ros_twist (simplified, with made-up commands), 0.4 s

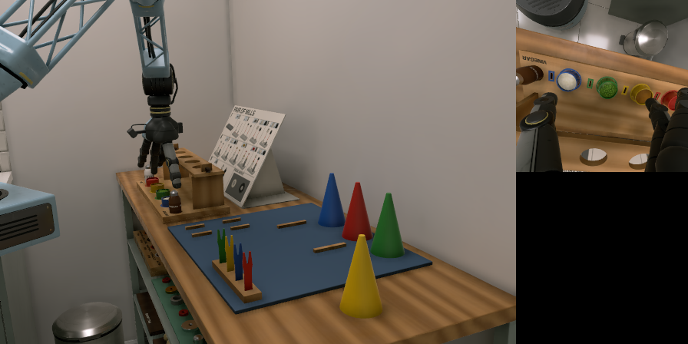R 689 177 97, 2 4 -100, 36 93 5, 152, tips 0 -92 176, 30 124 158, 0 90 178, -30 119 162. Base. Camera -261 -901 411, 78 59 -22, 60 -80 -4

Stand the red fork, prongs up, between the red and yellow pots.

twist: {linear: {x: -0.070, y: -0.117, z: 0.097}, angular: {x: 0.01, y: 0.00, z: -0.01}}
gripper: {position: 0.131}
thumb: {thumb_x: 0.000, thumb_y: 0.034, thumb_z: 0.000}
index: {index_x: 0.000, index_y: 0.000, index_z: 0.000}
middle: {middle_x: 0.000, middle_y: -0.035, middle_z: 0.000}
ring: {ring_x: 0.000, ring_y: 0.000, ring_z: 0.000}
cmd_vel: {linear: {x: 0.000, y: 0.000}, angular: {z: 0.000}}
